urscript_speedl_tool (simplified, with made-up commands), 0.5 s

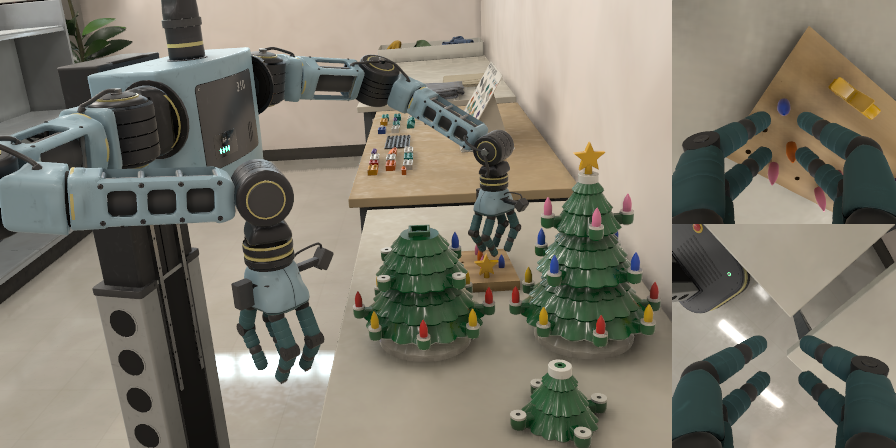R -106 441 753, 0 100 0, 66 0 -75, 27, tips 19 -22 131, 19 21 131, -19 21 130, -19 -21 130. L 300 579 1406, 0 100 0, -85 0 -53, 22, tips 18 19 131, 19 -19 131, -19 -19 131, -19 19 131. Base. Camera 1406, -3 33 94, 100 9 0

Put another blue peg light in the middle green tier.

right: speedl(in_tool([0.000, 0.000, 0.000, 0.00, 0.00, 0.00]), a=5)
right: rq_move(192)
right: set_thumb([0.000, 0.000, 0.000])
right: set_index([0.000, 0.000, 0.000])
right: set_middle([0.000, 0.000, 0.000])
right: set_ring([0.000, 0.000, 0.000])
left: speedl(in_tool([0.000, -0.002, 0.036, 0.00, 0.00, 0.00]), a=5)
left: rq_move(205)
left: set_thumb([0.000, 0.000, 0.000])
left: set_index([0.000, 0.000, 0.000])
left: set_middle([0.000, 0.000, 0.000])
left: set_ring([0.000, 0.000, 0.000])
set_base([0.000, 0.000, 0.000])
